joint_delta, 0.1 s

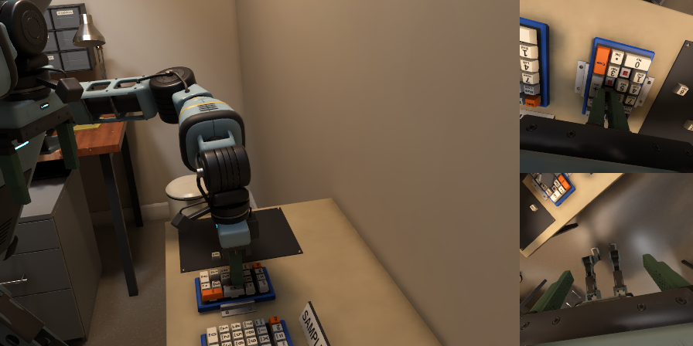R joints 150 32 -81 118 -56 99 -89, 349 -101 283, 0 0 -100, 0 -100 0, 110. L joints 127 9 -105 72 -80 78 -96, 579 25 40, 1 -1 -100, -39 92 -1, 7. Torso joints 349. Base. Camera 801 -652 546, -22 89 -40, 98 21 -6

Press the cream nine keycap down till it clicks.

R499500500496499502497500 L492498495496497495498502 B500500500
